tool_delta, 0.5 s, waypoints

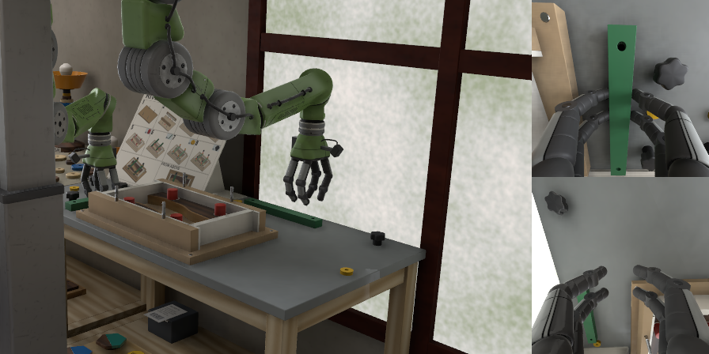R 117 438 1591, 0 100 0, -69 0 -73, 36, tips 18 -26 146, 18 26 147, -18 26 146, -18 -26 146. L -427 535 1834, 0 100 0, -72 -1 70, 27, tips 18 21 147, 18 -22 147, -18 -22 147, -18 21 147. Base. Camera 1333, 1 24 97, 100 -4 0

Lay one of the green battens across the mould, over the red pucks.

R500500500500500500501t500500500i500500500m500500500r500500500 L500499489500500500483t500490497i500514495m500513496r500486495 B500500500
